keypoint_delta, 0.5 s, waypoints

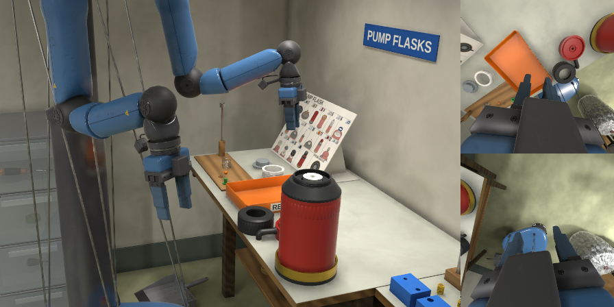R -111 471 995, 14 99 -10, -57 0 -82, 60. L 204 444 1558, 10 99 -6, -44 0 -90, 26. Base. Camera 735, 1 33 94, 100 -2 0

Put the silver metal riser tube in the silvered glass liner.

R500500500 L488504641534498500498498519 B500500500
